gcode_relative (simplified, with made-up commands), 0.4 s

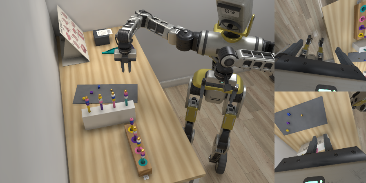R 208 -499 242, 0 0 -100, -24 97 0, 23. L 402 -33 340, 0 0 -100, 0 -100 0, 110. Base. Camera 1224 -125 1113, -69 -21 -69, -28 96 -2

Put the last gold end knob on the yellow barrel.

T1 G91 G1 X-45.4 Y-66.9 Z-68.8 A0.2 B-0.4 C6.9 S22.8
